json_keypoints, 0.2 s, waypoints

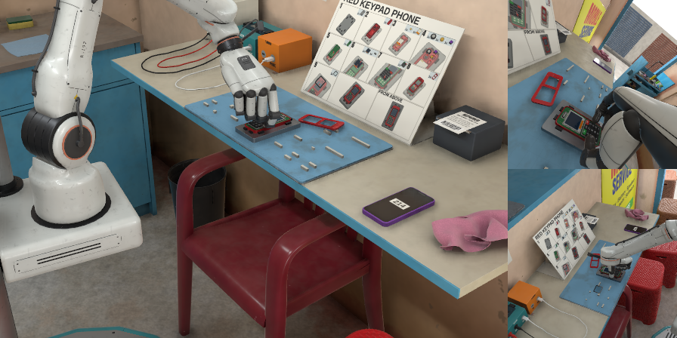R 559 85 29, 3 0 -100, 12 -99 0, 17, tips 24 40 155, 24 93 157, 9 62 96, -14 59 85, -31 57 77. Base. Camera -131 -1332 791, 37 79 -49, 90 -44 -2
{"arm": {"points": [555.5, 84.5, 148.8, 557.2, 102.8, 28.8, 561.7, 66.3, 28.9], "thumb": [23.8, 39.6, 154.7], "index": [24.3, 93.5, 156.9], "middle": [8.8, 61.9, 95.9], "ring": [-14.3, 58.7, 85.0], "little": [-30.6, 56.8, 76.7]}, "base": [0.0, 0.0, 0.000]}

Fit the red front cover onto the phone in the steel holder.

{"arm": {"points": [555.4, 84.3, 153.9, 557.3, 103.1, 34.0, 562.1, 66.1, 34.0], "thumb": [24.0, 39.9, 154.7], "index": [24.3, 93.1, 156.8], "middle": [8.8, 61.9, 103.9], "ring": [-14.4, 59.8, 89.2], "little": [-29.7, 55.5, 81.9]}, "base": [-0.1, -0.2, 0.000]}
